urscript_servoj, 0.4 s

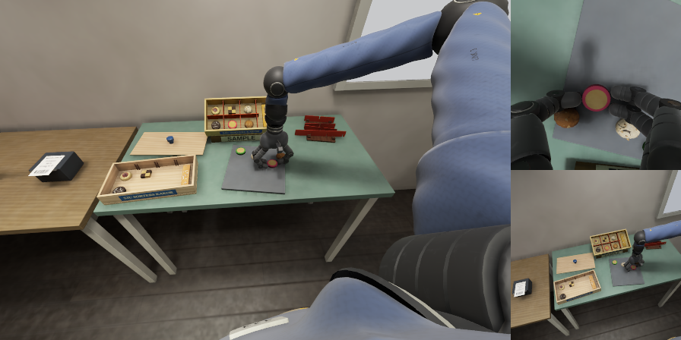R joints 112 53 -127 115 -68 4 73, 671 -368 13, -1 -1 -100, 26 97 -1, 44, tips 0 -34 159, 15 32 160, -15 32 160. Torso joints 635. Base. Camera 129 -40 631, 63 -29 -72, -42 -91 0
servoj([1.9606, 0.9212, -2.2234, 1.9994, -1.1817, 0.0726, 1.2802])
rq_move(182)
set_thumb([0.000, -0.034, 0.159])
set_index([0.015, 0.032, 0.160])
set_middle([-0.015, 0.032, 0.160])
set_torso([0.635])
set_base([0.000, 0.000, 0.0000])

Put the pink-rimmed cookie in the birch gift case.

servoj([1.9601, 0.9204, -2.2240, 1.9993, -1.1827, 0.0718, 1.2813])
rq_move(220)
set_thumb([0.000, -0.030, 0.159])
set_index([0.015, 0.027, 0.160])
set_middle([-0.015, 0.024, 0.160])
set_base([0.000, 0.000, -0.0001])
